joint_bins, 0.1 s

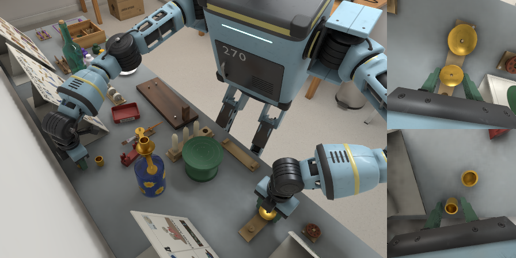R joints 98 18 -90 30 -98 77 -161, 660 -308 26, -2 -9 -100, 9 99 -9, 42. L joints 105 59 -112 113 -106 66 49, 414 299 26, 0 0 -100, 17 99 0, 53. Torso joints 433. Base. Camera 831 309 776, -54 -40 -74, -61 79 2

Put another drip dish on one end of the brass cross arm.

128 128 128 128 128 128 128 98 131 128 130 130 131 132 128 99 128 128 128 128
